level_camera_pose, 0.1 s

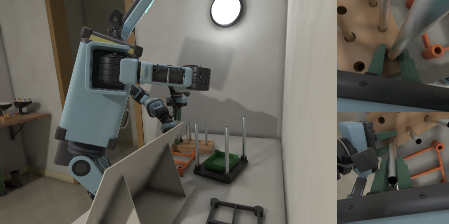R 36 267 1154, -1 100 -1, 78 0 -62, 15. L 37 401 1158, 44 72 -53, -77 0 -63, 26. Base. Camera 1176, -1 19 98, 100 6 0
R509567539499600499578500438015 L509600539544572447423500437026 B500500500

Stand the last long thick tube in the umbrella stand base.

R509563540500600500579500438000 L509604540543574449423501436026
